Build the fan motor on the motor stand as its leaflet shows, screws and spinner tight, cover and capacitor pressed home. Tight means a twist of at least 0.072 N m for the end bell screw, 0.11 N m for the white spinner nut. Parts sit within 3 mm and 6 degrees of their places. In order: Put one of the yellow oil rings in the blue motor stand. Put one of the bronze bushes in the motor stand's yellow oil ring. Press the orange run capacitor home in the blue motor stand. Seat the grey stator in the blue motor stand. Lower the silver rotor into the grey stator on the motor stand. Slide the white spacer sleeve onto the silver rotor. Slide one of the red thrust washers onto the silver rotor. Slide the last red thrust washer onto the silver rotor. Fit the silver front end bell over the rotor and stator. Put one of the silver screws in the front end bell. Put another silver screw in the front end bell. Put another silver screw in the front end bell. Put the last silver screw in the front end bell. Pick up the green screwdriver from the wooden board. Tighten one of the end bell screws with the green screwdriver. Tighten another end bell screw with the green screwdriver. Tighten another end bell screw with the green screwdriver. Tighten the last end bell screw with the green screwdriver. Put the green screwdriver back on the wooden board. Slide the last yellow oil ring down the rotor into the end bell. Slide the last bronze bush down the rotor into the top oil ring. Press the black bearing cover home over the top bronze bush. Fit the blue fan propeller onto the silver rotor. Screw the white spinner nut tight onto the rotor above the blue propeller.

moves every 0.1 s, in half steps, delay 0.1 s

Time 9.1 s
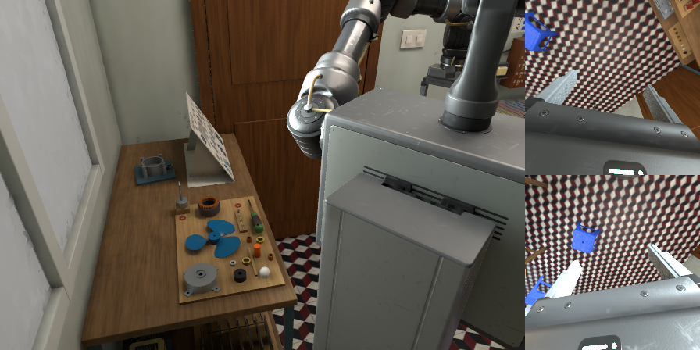C530 R703601418500600500427500568110e701520356 L628600507500600500427500568110e568522497

B500500484
B500500484
B500500484
B500500486
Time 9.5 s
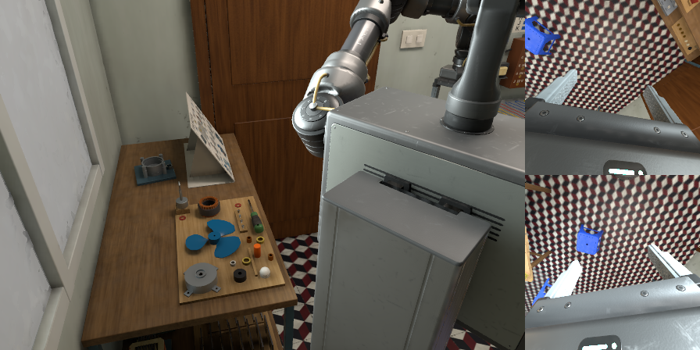C530 R705601412500600500430500571110e700520350 L635600504500600500430500571110e574522496

B500500487
B500500488
B500500489
B500500491
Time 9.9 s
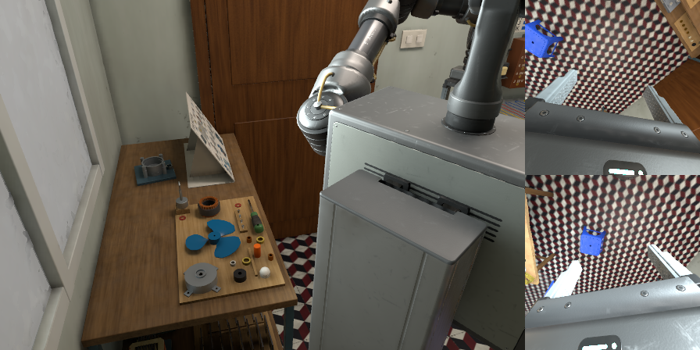C530 R707601406500600500433500574110e699520345 L640600501500600500433500574110e578522496

B500500492
B500500493
B500500495
B500500497
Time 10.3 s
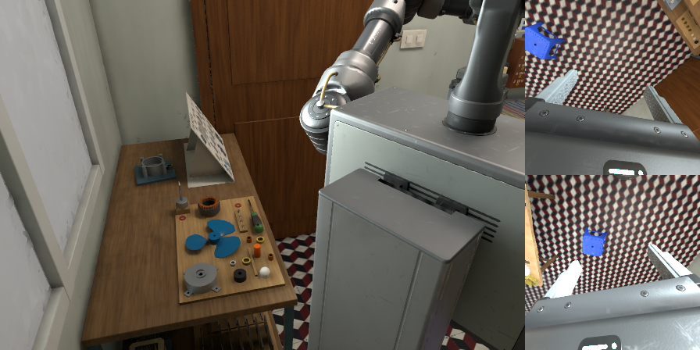C530 R708601403500600500434500576110e699520342 L643600499500600500434500575110e581522495

hold
hold
hold
hold
hold
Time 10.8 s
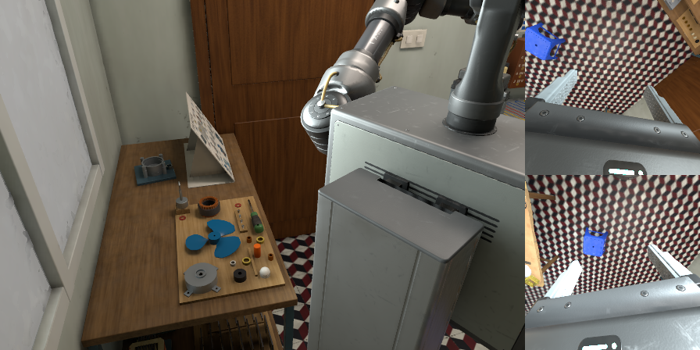C530 R708601402500600500435500576110e698520342 L643600499500600500435500576110e581522495

hold
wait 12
B496500500
B484500500
B469500500
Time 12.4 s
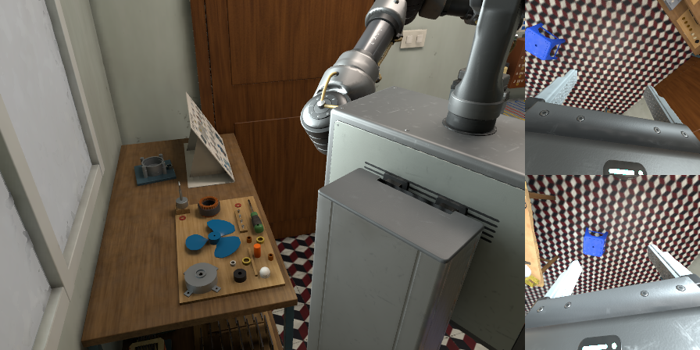C530 R707601402500600500435500576110e696520340 L642601498500600500435500576110e579522494

B456500500
B447500500
B445500501
B450500501
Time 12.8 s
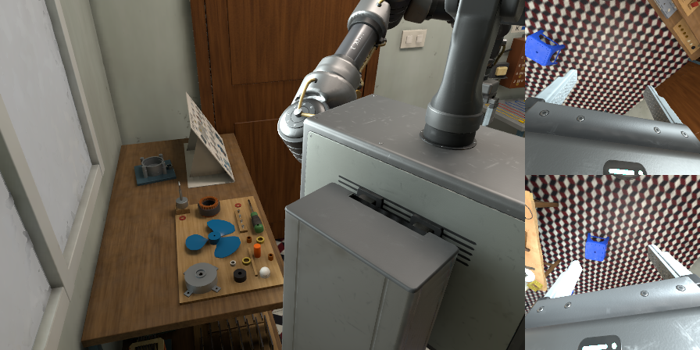C530 R690600387500600500435500576110e681520327 L625600483500600500435500576110e563522480

B460500500
B476500500
B491500497
B499500486
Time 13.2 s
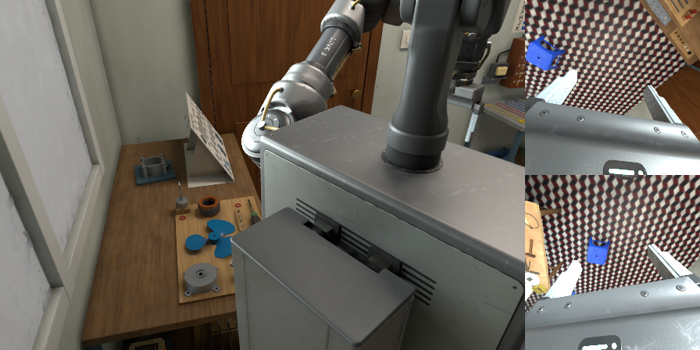C530 R681600379500600500435500576110e672520319 L616600475500600500435500576110e555522473

B501500469
R499498493 L500498494 B501500453
L499494487 B500500441
R499498487 B500500434
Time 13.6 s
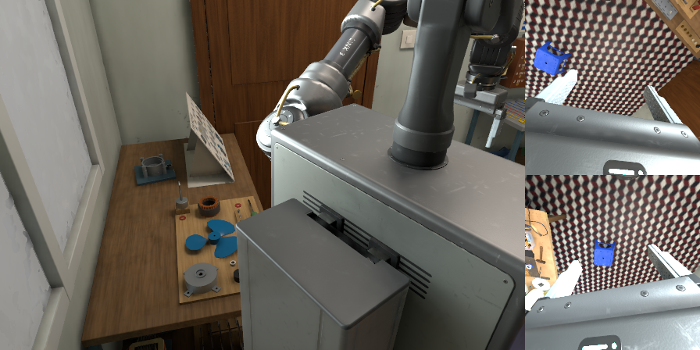C530 R685600358500600500447500585110e668520303 L635600463500600500447500585110e571522470

L503498494 B500500435
B500500442
B500500454
R497498506 L495500507 B500500471
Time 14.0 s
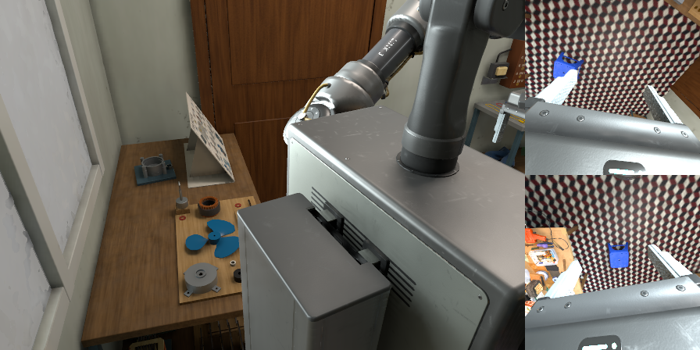C530 R685601336500600500460500592110e658520281 L652600447500600500460500592110e592522462

R497498506 B500500488
R498498507 L494500505
hold
hold
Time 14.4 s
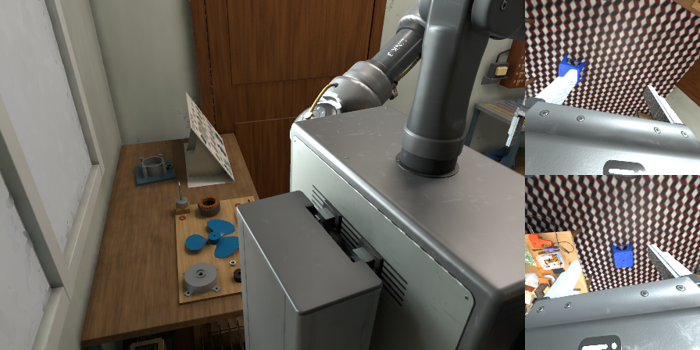C530 R685600333500600500462500592110e657520279 L653600445500600500462500592110e594522461

hold
hold
hold
hold
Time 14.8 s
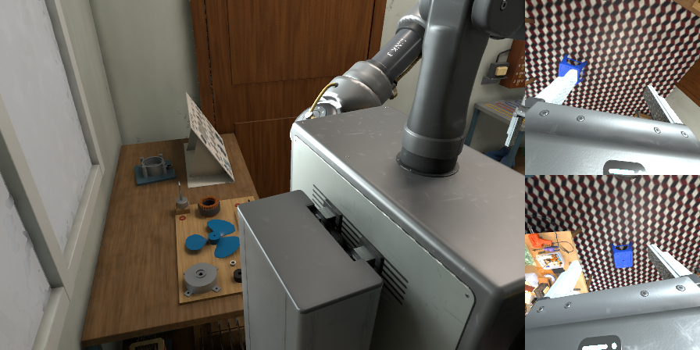C530 R685601333500600500462500592110e657520279 L653600445500600500462500592110e594522461

R499500501
hold
hold
hold
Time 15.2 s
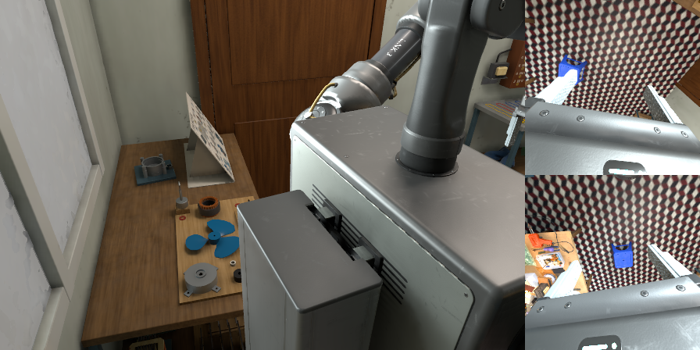C530 R685601333500600500462500592110e657520279 L653601445500600500462500592110e594522461

L499502501500502500500
L496510504497506500500
L492520510493512501500
L489530515490518501500e494530535
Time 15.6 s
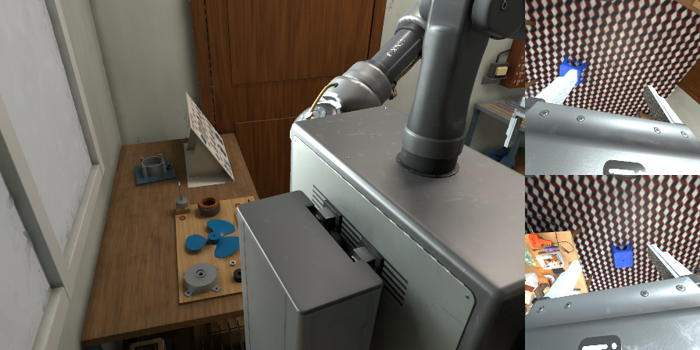C530 R685601333500600500462500592110e657520279 L653602446500600498466502594110e593523463

L485542522487522501500e489542548
L479552524483528499500e485550557
L473560527482534498500e477556564
L467568532479538495500e470566571
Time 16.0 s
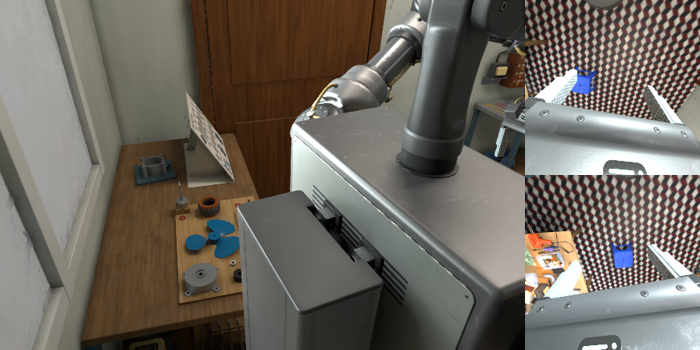C530 R685601333500600500462500592110e657520279 L649612450499599487484512598110e590533474

L460576536478540493500e461576576
L453580540476542489500e450584578
L443586544478544485500e438590578
L433590548478546482500e423592576
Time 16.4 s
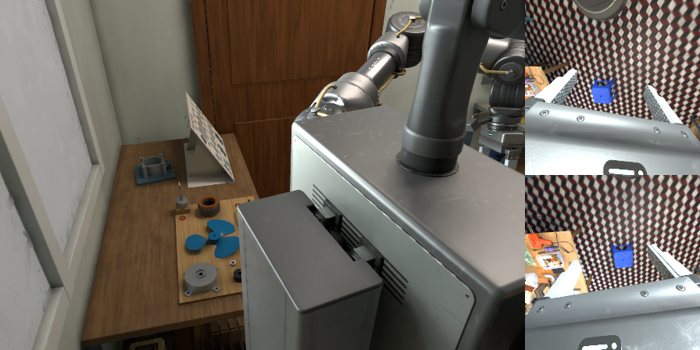C530 R685601333500600500462500592110e657520279 L640628458500596473514527595110e580549490

L424590550480546478500e412594569
L415588553483544475500e396590564
L404586555487542471500e380584555
L392584557492542470500e370576548
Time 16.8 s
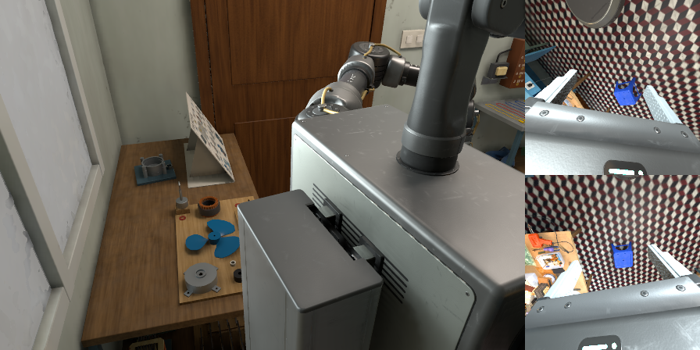C530 R685601333500600500462500592110e657520279 L623647469505592460548533582110e560567503

L382578561496542469500e362568536
L372572562501542469500e359550523
L365564563508540471500e352538510
L361552561513540472500e357520500
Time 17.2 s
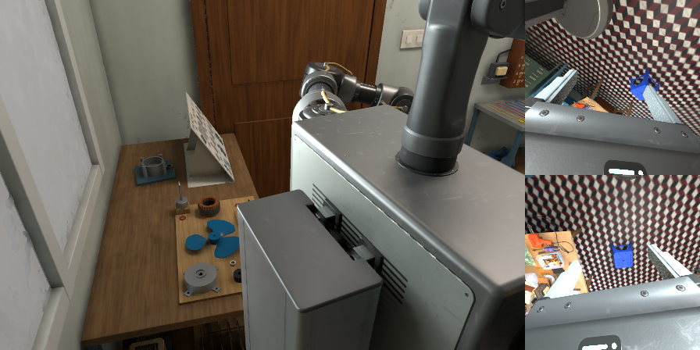C530 R685601334500600500462500592110e657520279 L598661481512590458575519564110e532578508

L354542560518540475500e355506489
L353526558522540480500e364490478
L353516555523540484500
L356504553525540488500
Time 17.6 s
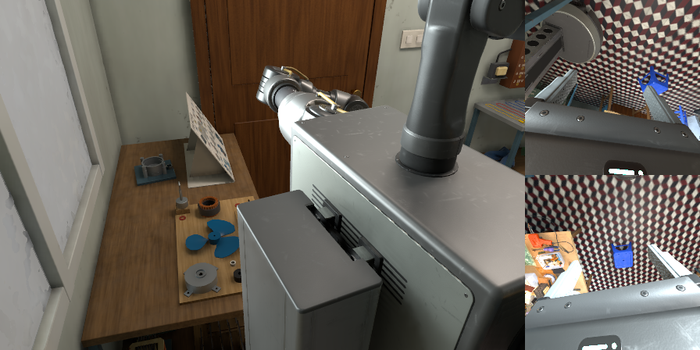C530 R685601333500600500462500592110e657520279 L569668494515593467591500541110e504577504

L360494551529540493500
L365486547530538497500e406442459
L373478545528536501500e421442458
L383472541525534507500e438438462
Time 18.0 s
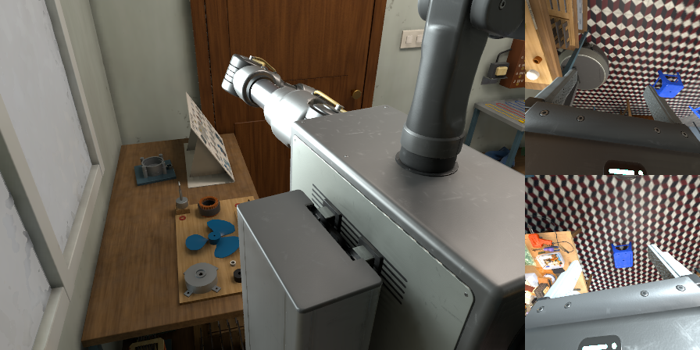C530 R685601333500600500462500592110e657520279 L541666503512598482598491515110e484566496

L399468538524532508500e451442464
L415468531519528509500e463446469
L428470525517522509500e472454472
L441474521514518509500e478462476
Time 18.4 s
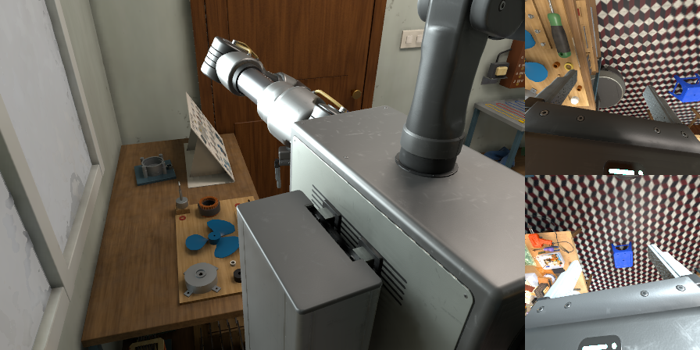C530 R685601333500600500462500592110e657520279 L521658511503600496600497492110e476555490

L458478516510514508500e485474484
L474486510506508503500e493482490
L488494505503504503500
hold
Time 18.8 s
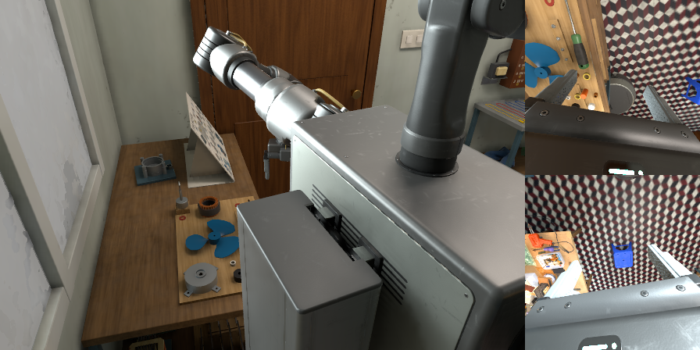C530 R685601333500600500462500592110e657520279 L516656513500600500599500487110e474551487

L500500500500500500500
hold
hold
R484494509500492500500
